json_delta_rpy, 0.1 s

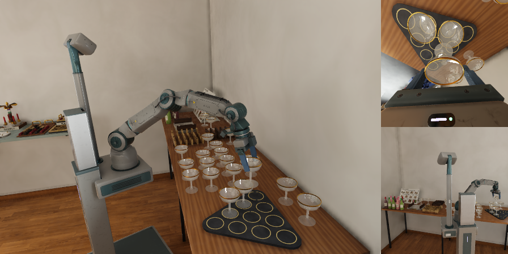R 420 -628 243, 13 -26 -96, 90 44 0, 90. Base. Camera -259 -1317 729, 48 82 -31, 85 -52 -6

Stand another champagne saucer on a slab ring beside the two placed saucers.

{"arm": {"position": {"x": -6.8, "y": -9.5, "z": -13.4}, "rotation": {"roll": 0.1, "pitch": 0.0, "yaw": -0.5}, "grip": 0.73}}
